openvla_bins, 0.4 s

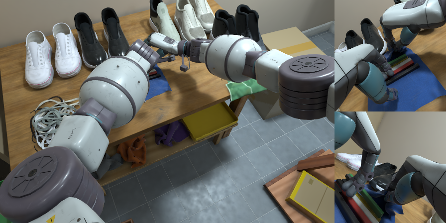R -97 -242 979, -64 26 73, -64 -70 -31, 0, tips 21 47 155, 30 62 155, 6 60 155. L -106 -133 920, -2 55 83, 39 77 -50, 37, tips 21 -29 153, 30 -86 155, 6 -87 154. Base. Camera 1495, 1 -56 -83

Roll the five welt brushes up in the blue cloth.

128 128 128 128 128 128 0 128 128 128 128 128 128 128 128 128 129 128 128 127 128 127 78 128 128 128 128 128 128 128 128 128 128 128 128
